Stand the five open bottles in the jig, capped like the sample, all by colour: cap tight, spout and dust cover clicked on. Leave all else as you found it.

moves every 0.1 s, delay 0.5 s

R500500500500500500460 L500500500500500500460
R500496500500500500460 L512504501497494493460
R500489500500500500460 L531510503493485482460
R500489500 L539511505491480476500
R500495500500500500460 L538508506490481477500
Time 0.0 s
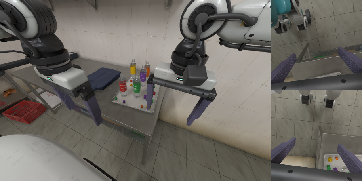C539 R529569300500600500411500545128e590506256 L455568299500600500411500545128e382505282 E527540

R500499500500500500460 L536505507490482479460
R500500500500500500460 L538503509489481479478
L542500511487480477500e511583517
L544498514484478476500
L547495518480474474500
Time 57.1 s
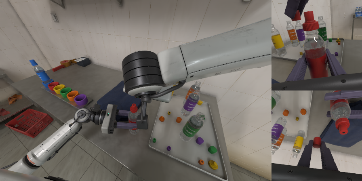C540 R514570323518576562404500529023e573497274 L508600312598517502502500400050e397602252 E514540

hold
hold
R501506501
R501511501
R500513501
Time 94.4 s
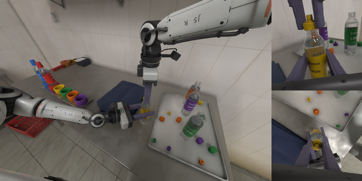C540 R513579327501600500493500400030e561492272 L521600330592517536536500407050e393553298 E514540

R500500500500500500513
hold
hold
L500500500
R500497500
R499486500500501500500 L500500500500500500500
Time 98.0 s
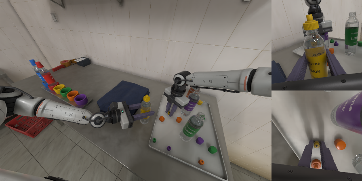C540 R555625340500600499550499413016e588526281 L521600330592517536537500407050e394553299 E514540

R499474501
R494460502500498500500
R488452504500495500500
R480449508500493500500
R472451511500492500500
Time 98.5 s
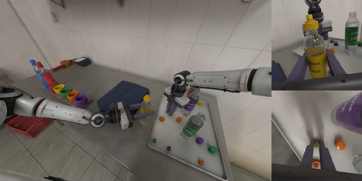C540 R555624339500600499550499413016e588526281 L521600330592517536537500407050e394553299 E514540

R465456513500492500500
R460460512500492500500
R459460505500491500500
R460459494500491500500
R464459482500492500500
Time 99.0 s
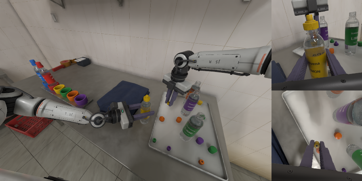C540 R548601342500600500556500417016e586516279 L521600330592517536537500407050e394553299 E514540

R469461473500492501500e492472488
R471467466500493501500e498472486
R474476463499494500500
R482496472499496500500
R491513485
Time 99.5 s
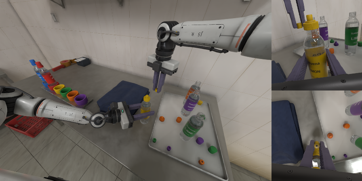C540 R527578344500600500569500428016e569509281 L522600330592517536537500407050e394553299 E514540

R497514495
hold
hold
hold
R501502501
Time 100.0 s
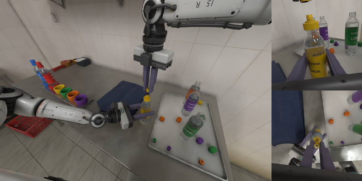C540 R514567328500600500576500435016e568497275 L522600330592517536537500407050e394553299 E514540

R501504501
R501506500
R500506500
R500506500
R500505500
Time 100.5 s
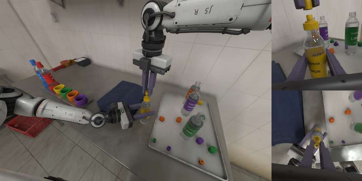C540 R514570327500600500576500435016e568498276 L521600330592517536537500407050e394553299 E514540

R500504500
hold
R500500500
hold
R500500500
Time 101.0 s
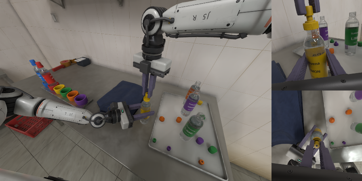C540 R514573327500600500576500435016e569499276 L521600330592517536537500407050e394553299 E514540

R500504500
R500508500
R500511500
R501514500
R501515500
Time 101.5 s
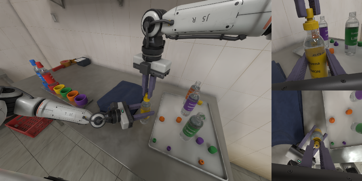C540 R514573327500600500576500435016e569500276 L521600330592517536537500407050e394553299 E514540

R501512501
R501506501
R501500500
R501497500
R500494500
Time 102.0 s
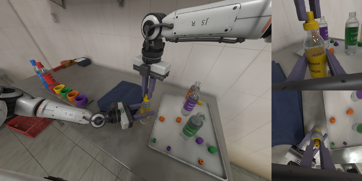C540 R514575327500600501576501435017e569500277 L521600330592517536537500407050e394553299 E514540

hold
hold
hold
R500500500
hold
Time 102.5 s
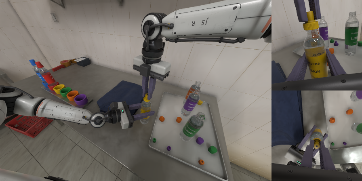C540 R514575327500600500576500435016e569500276 L522600330592517536537500407050e394553299 E514540

hold
hold
R500498500500500500522
hold
hold
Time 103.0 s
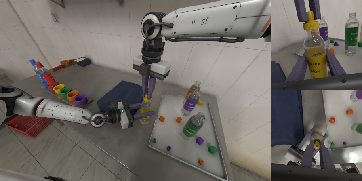C540 R514575327500600500576500435016e569500276 L521600330592517536537500407050e394553299 E514540

hold
hold
hold
hold
R503490500
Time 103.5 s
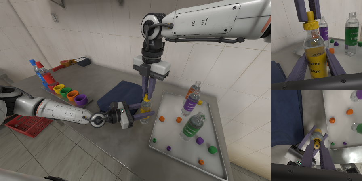C540 R514575327500600500576500435025e569500277 L521600330592517536537500407050e394553299 E514540

R508478502500499500500
R524478508502498499500
R543488514503497497500
R555496518505495496500
R558501519506495495500
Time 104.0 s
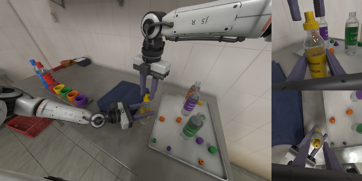C540 R514574327500600500576500435038e569500277 L521600330592517536537500407050e394553299 E514540

R558502519506494495500
R558503520507494495500
R558503520507494495500
R558502520508493495500
R557502520508493495500e526503485
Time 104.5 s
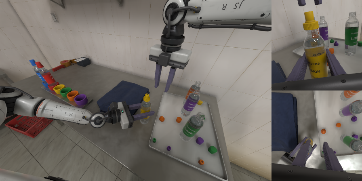C540 R534567333504600506580500440038e578498273 L521600330592517536537500407050e394553298 E514540

R558502520509493495500
R558501520509493495500
R557502519509493495500
R557502520510493495500
R557502520510493496500
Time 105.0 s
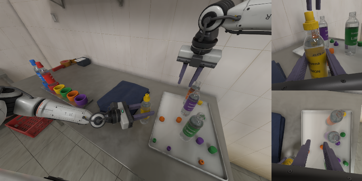C540 R565568344511597520587501450038e594500267 L521600330592517536537500407050e394553298 E514540

R556505520509493496500
R553510519509494496500
R538527514509494497500e517518490
R521544509509494497500
R507555505509494497500
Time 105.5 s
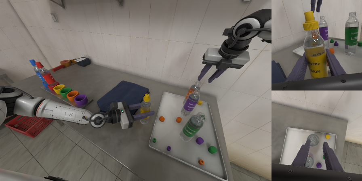C540 R597569355515591538593500463038e608505259 L521600330592517536537500407050e394553299 E514540

R500558503508494498500e514530493
R499558501507495499500e511533497
R499555501507496499500
R499546501505497499500
R499535500502498500500
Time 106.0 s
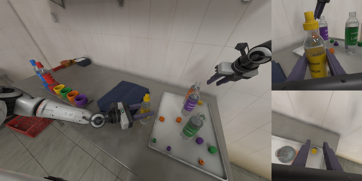C540 R617584363515583554597500474038e618515254 L521600330592517536537500407050e394553299 E514540

R500520500501499500500
R500507500
hold
hold
hold
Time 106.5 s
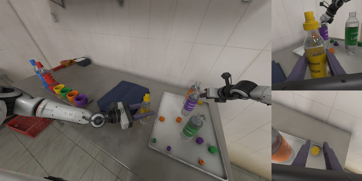C540 R616612364512576564598500482038e623530253 L521600330592517536537500407050e394553298 E514540

hold
R501507500
R501514499
R500517499
R500515500
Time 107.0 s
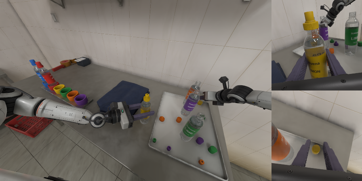C540 R616615364511576564598500482038e623533253 L521600330592517536537500407050e394553299 E514540

R500509500
R500503500
hold
R500500500500500500479
hold
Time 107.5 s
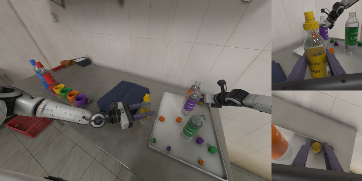C540 R617621363511576564598500482038e622536254 L521600330592517536537500407050e394553299 E514540

hold
hold
hold
hold
hold
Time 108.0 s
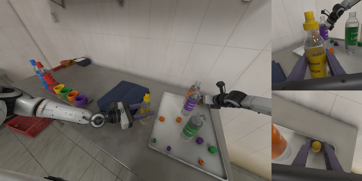C540 R617622364511576565598500482038e622537255 L521600330592517536537500407050e394553299 E514540

R500500500500500500492
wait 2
R500487500
R500471500e505491492
R500455500
R500445500
R498440498
R495440493
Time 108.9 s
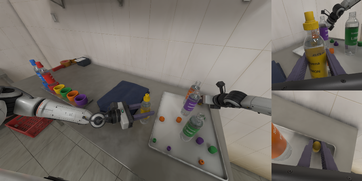C540 R617622364511576564598500482023e622537255 L521600330592517536537500407050e394553299 E514540

R487445484500498500500e505476481
R479452474500495500500
R471465464500493500500
R465477457499490500500
R461486453499488500500
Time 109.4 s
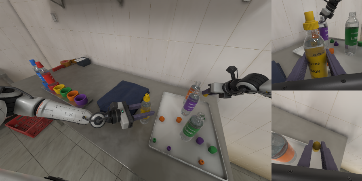C540 R616598363512575565598500482023e625528249 L521600330592517536537500407050e394553299 E514540

R459492451499487501500e510504466
R458494452499486501500e508505469
R455493455499485501500e506505474
R449493462499484500500e504503485
R444493470499484500500e500496499
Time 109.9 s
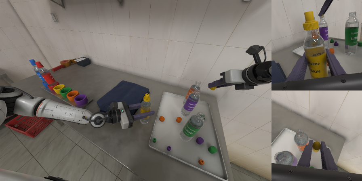C540 R604575348505575566600499493023e630520234 L521600330592517536537500407050e394553299 E514540

R440493482499484501500e495487514
R436492493500484501500e490480527
R435492504500484501500e484477539
R437492511500485501500e478478545
R438493514500485501500e474480546
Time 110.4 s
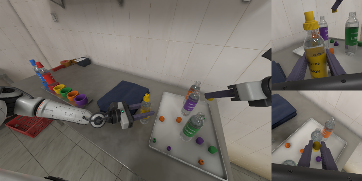C540 R580570323488575565598499519023e633523220 L521600330592517536537500407050e394553299 E514540

R438493515500486500500e471482545
R439493515501488501500e467486544
R442497514501490501500e466490540
R456503511501493501500
R472509507
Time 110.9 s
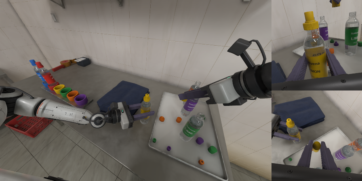C540 R547566320470576558589500546023e627512236 L522600330592517536537500407050e394553299 E514540

R487507504500499501500
hold
hold
hold
R500505501
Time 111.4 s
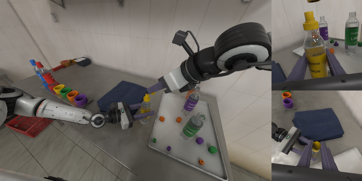C540 R516564327459576550577500563023e610505258 L522600330592517536537500407050e394553299 E514540

R500511501
R500514500
R501512500
R501508500
hold
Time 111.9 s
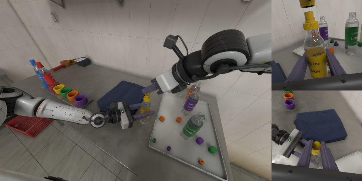C540 R512566328458576550577501564025e607506260 L521600330592517536537500407050e394553299 E514540

hold
hold
R500503500
R500507500
R500509500
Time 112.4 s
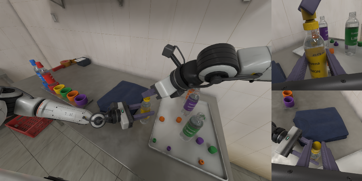C540 R513572329458576550577500564026e607508262 L521600330592517536537500407050e394553299 E514540

R500511500500500499500
R501514500
R501517500e498503503
Re498503503
R501516500
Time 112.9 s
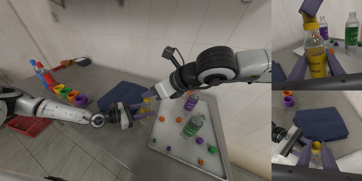C540 R513572329458575550577500564026e608509262 L521600330592517536537500407050e394553299 E514540

R501511500
R501504500
R501500500
R501497500
hold
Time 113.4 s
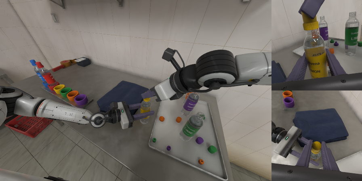C540 R512573329457574552577499564026e608509262 L521600331592517536537500407050e394553299 E514540

hold
R500497500
hold
R500500500500500500500
hold
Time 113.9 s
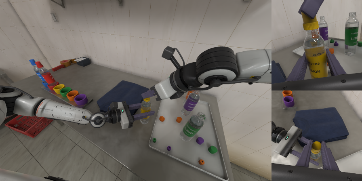C540 R513572329458575551577500564026e607508262 L522600330592517536537500407050e394553299 E514540

hold
hold
R501499499500500500518
hold
hold
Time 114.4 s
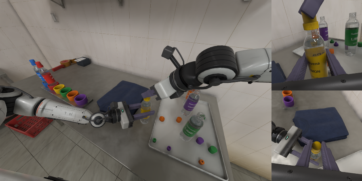C540 R512572329458575551577500564026e607508262 L522600330592517536537499407050e394553298 E514540

hold
R500500500
R501490499
R504477498499500499500
R520473492496504496500
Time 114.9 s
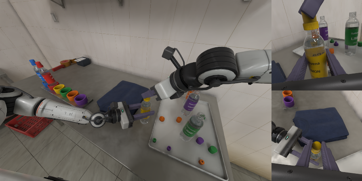C540 R512572329457575551577500564027e608508262 L521600330592517536537500407050e394553299 E514540

R539477484491508493500 L500499500
R551489476485513490500 L499489501
R557502473480517488500e503485483 L498475502
R558510472476519487500e499488490 L491459508501499499500
R558512471475520488500e499493494 L481451515501498498500
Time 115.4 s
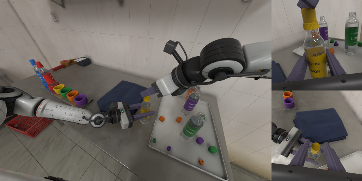C540 R513567328458575550577500564044e608506260 L521600330592517536537500407050e394553298 E514540

R556514470475519490500e503499495 L469457525502494496500
R554515471477517493500e506504495 L459469533503490494500
R543518477483512495500 L452482539504487493500
R528520485490507497500 L449490542504485493500
R514515492495503498500 L448494542505484493500
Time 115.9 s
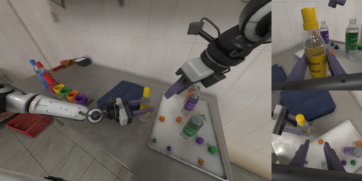C540 R540563317484593533590501543044e612500250 L520590332591517537537500407050e390547297 E514540

L448495542505483493500e491501486
L447496541504482495500e494498490
L447496541503481497500e495497492
L447497541502481498500
L446497541501480499500
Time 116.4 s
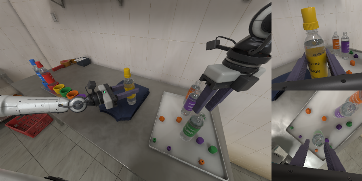C540 R564571304499600501598501518044e615502247 L497575349584506554554500416050e377545282 E514540

L444497538500480500500
L442497535500480500500
L440497530500479500500
L438497525500479500500
L436497519500479500500
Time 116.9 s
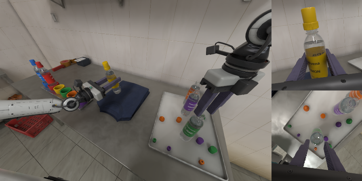C540 R565573303500600500598500518044e616503248 L468574372561495579579500438050e374545276 E514540

L434497514500479500500
L434497510499480500500
L433497508497480500500
L434498506495481500500
L433498506494481499500
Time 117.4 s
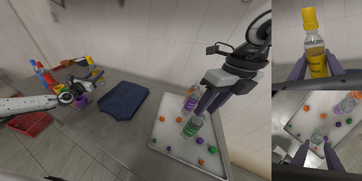C540 R565573303500600500598500518044e616503248 L436573390527495596596500473050e372545274 E514540

L434500505493482498500
L434500505492483498500
L435500504492484498500
Re500501500 L435499504493485498500e501495503
L437504504495486498500
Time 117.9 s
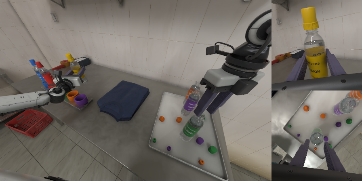C540 R565573303500600500598500518044e616503248 L400572395490500599599500510050e370543269 E514540

L441510504498487498500
L456520503499491499500
L475524502
L490517500500499501500
L498507500
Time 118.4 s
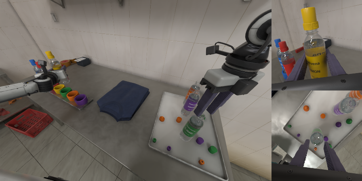C540 R565573303500600500598500518044e616503248 L363573398460514590591500541050e369541268 E514540

hold
hold
L501499499
hold
R501502500 L500501499
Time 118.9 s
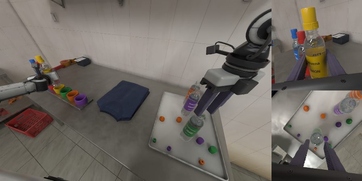C540 R565572303500600500598500518044e616503247 L343581399448517584585500552050e372543273 E514540

R501509500 L501508499
R501515500 L501515500
R500516500 L501517500
R500513500 L501517500
L500517499
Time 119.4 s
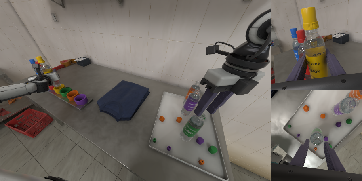C540 R565573303500600500598500518044e616503248 L343582399448517584585500553050e372543273 E514540

R500502500 L500516499
L500511500
L500506500
L500502499
hold
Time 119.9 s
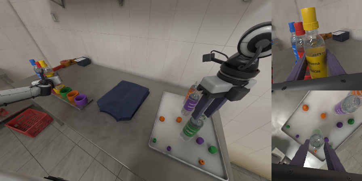C540 R565579303500600500598500518044e617505249 L343589399448516584585500553050e373545275 E514540

hold
R500500500500501500478
hold
hold
hold
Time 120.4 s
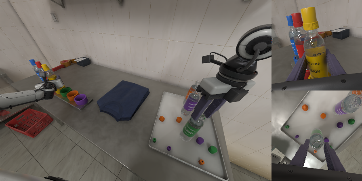C540 R565580303500600500598500518044e616505249 L343594399448516584585500553050e374547277 E514540

hold
hold
R500500500500500500495
hold
hold
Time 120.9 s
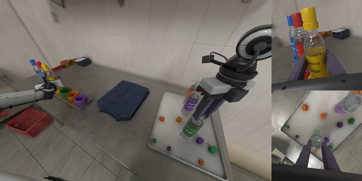C540 R565580303500600500599500517026e616505249 L343594399448516584585500553050e374547277 E514540

L500500500
hold
hold
hold
hold
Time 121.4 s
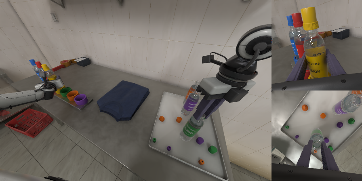C540 R565580303500600500599500517026e616505249 L343594399448516584585500553050e374547277 E514540

hold
hold
hold
L500500500500500500514
hold
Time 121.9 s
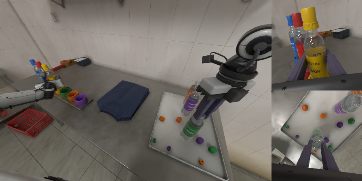C540 R565580303500600500599500517026e617505249 L343594399448517584585500553050e374547277 E514540

hold
hold
hold
hold
R500498500 L501500499
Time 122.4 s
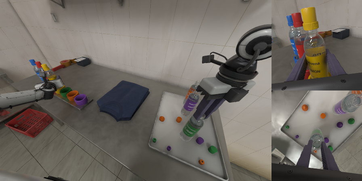C540 R565580303500600500599500517026e617505249 L343594399448517584585500553050e374547277 E514540

R499489500 L506501490
R497477502 L513501478
R484472507501498500500 L521495466500501500500
R469473514501497500500 L527489460501504501500
R459482519500496500500 L536483466504509502500
